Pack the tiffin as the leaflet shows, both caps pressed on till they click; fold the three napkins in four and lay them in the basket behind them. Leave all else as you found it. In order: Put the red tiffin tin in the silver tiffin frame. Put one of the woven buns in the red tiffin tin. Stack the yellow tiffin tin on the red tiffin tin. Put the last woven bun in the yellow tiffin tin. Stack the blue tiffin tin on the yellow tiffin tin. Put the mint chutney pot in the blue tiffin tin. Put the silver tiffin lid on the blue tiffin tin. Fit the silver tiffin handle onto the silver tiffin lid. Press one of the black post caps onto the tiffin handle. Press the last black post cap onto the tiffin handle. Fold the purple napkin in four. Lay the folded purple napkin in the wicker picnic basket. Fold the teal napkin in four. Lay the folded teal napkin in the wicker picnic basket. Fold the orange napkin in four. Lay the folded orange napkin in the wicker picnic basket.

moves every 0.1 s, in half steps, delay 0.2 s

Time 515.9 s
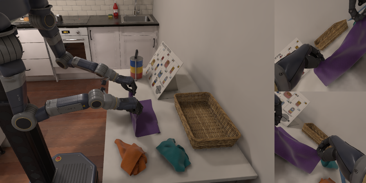C534 R503656435541590513586457527000t516548621i523555624m506555624r490543556l478542551e385634400 L497663490544590494411545513000t516439616i524450624m505459618r490457556l478458551e383630536

R520506502502500496500 L520496504499500494500
R520506502502500496500 L520496502501500494500
R520508500500500496500 L520498502501500494500
R520510500500500496500 L518500502499500494500
R518510502 L518502504499500494500
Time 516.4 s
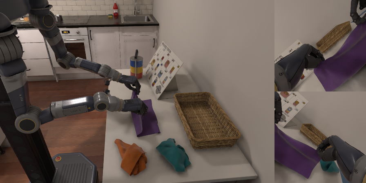C534 R509658435544588514584453527000t516548621i523555624m506555624r490543556l478542551e390634397 L503662490549587493414550513000t516439616i524450624m505459618r490457556l478458551e386630534

R518510502 L520504502
R518510502500500498500 L520504502500500496500
R518512502 L520504504501500494500
R516512499500500498500 L518506504499500494500
R516512499 L518506502498500496500
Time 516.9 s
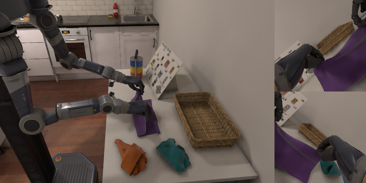C534 R515662436546588515583452527000t516548621i523555624m506555624r490543556l478542551e396633394 L510663491553585493416553513000t516439616i524450624m505459618r490457556l478458551e390629533

R518512502500500498500 L518506502498500496500
R518512504 L518508504500500496500
R516512501502500498500 L514512503
R516512499 L512514501
R516514499 L510516501
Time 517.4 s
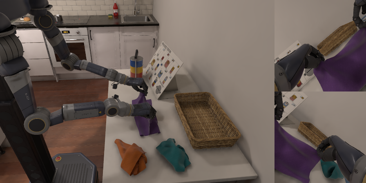C534 R520665436547587515583451527000t516548621i523555624m506555624r490543556l478542551e402632392 L515666491556583492418556513000t516439616i524450624m505459618r490457556l478458551e393630530

R514516501 L508516501500500502500
R512516501 L508518501
R512518503498500502500 L506518501500500502500
R512518501 L500522500
R510518501 L498520502502500504500
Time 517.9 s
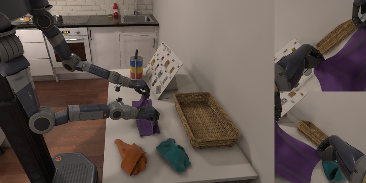C534 R525670436547587515583451526000t516548621i523555624m506555624r490543556l478542551e407630392 L519671491555583492418555512000t516439616i524450624m505459618r490457556l478458551e396630527

R510518501500500502500 L494520499501500506500
R512516501 L492516501501498506500
R510518501500500502500 L486518499501500508500
R506520501498500504500 L484516499501500508500
R502520500497500506500 L484514499501500508500
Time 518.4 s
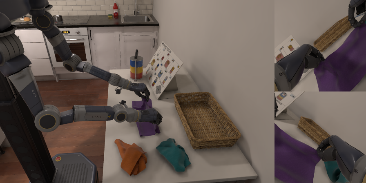C534 R528676437545588515584452527000t516548621i523555624m506555624r490543556l478542551e412628393 L518677491551586493415551513000t516439616i524450624m505459618r490457556l478458551e398629525

R496520500497500508500 L484516497501500508500
R492520497497500510500 L484514501499500508500
R490518499497500508500 L484514499499500506500
R490514499497500508500 L488512501501500506500e507494513
R492510501497500506500 L490508499e509494513
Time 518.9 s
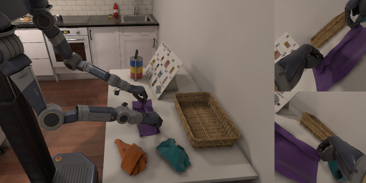C534 R528682437539591513587459528000t516548621i523555624m506555624r490543556l478542551e416627393 L514682491544589494411545513000t516439616i524450624m505459618r490457556l478458551e398629529

R496504500e508496497 L494502499
R496502500500500502500 L496502500500500502500
hold
hold
R498498500
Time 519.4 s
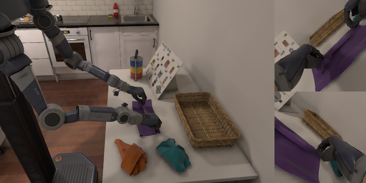C534 R527684437536593512588463528000t516548621i523555624m506555624r490543556l478542551e417626392 L512684491541591494410542513000t516439616i524450624m505459618r490457556l478458551e399628530

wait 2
R496494500 L498494500
R494490499 L498490500
R490482499 L498482500
R486474499 L496474500500500502500
R484468501 L496470500
R482464498 L496468500500500502500
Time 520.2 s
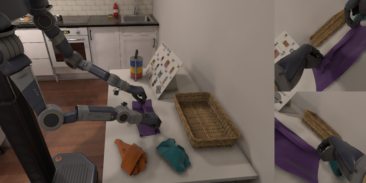C534 R526682436536593512588463528000t516548621i523555624m506555624r490543556l478542551e415627392 L512682491541591494410542513000t516439616i524450624m505459618r490457556l478458551e399627532

R482462498 L496466500500500504500
R482464498 L496464500502500504500
R482464500 L494466497502500504500
R482464500 L494466499
R482462498 L492466499500500502500
